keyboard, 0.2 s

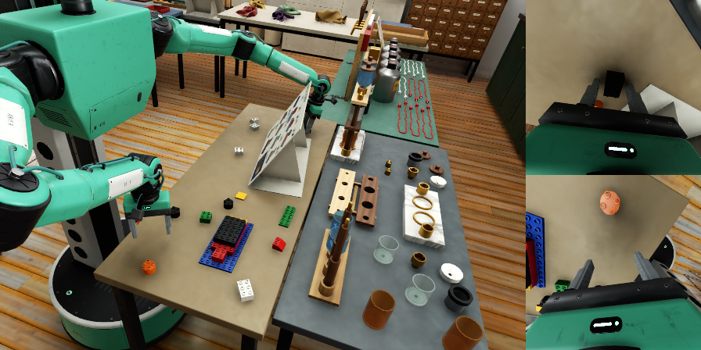R -251 701 663, 0 100 -1, -97 0 -24, 77. L 256 732 1388, -18 98 -4, 15 -1 -99, 50. Base. Camera 1475, 5 59 81, 100 -8 0

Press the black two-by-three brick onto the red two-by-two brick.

L> f1
